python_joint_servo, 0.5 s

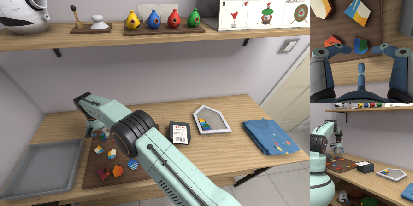R joints -40 64 42 -5 68 -6, 505 450 55, -1 0 -100, 67 74 -1, 51, tips 0 -33 134, 29 17 134, -29 17 134. Torso joints 266. Base. Head -8 45. Camera 54 199 717, 70 -10 -71, -14 -99 0
arm.servo_j([-0.703, 1.110, 0.737, -0.096, 1.192, -0.101])
arm.gripper.move(0.051)
arm.move_thumb(0.000, -0.033, 0.134)
arm.move_index(0.029, 0.017, 0.134)
arm.move_middle(-0.029, 0.017, 0.134)
torso.move(0.266)
base.move(0.000, 0.000, 0.000)
head.move(-0.139, 0.786)

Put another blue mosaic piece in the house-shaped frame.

arm.servo_j([-0.701, 1.121, 0.745, -0.094, 1.166, -0.101])
arm.move_index(0.029, 0.017, 0.135)
